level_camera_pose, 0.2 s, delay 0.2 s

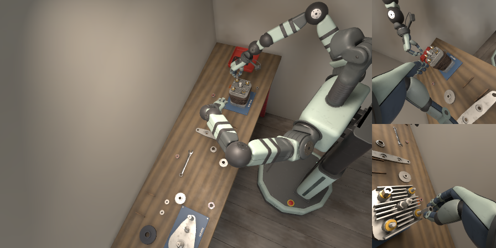R 78 1180 885, 1 100 0, -100 1 -9, 6, tips 13 28 105, 18 49 106, 3 45 105, -10 41 102. L -27 1144 625, 0 100 1, -44 1 -90, 81, tips 12 29 92, 18 -108 92, 3 -108 93, -11 -109 90. Base. Camera 1393, -16 88 45, 98 18 0
R520795471501600500400501491006t500500500i500500500m500500500r500500500 L493786406500600501456501410081t500500500i500500500m500500500r500500500 B500500500

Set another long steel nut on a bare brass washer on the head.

R519799471501600500400501491000t502507498i500493498r500501500 Lt500499501
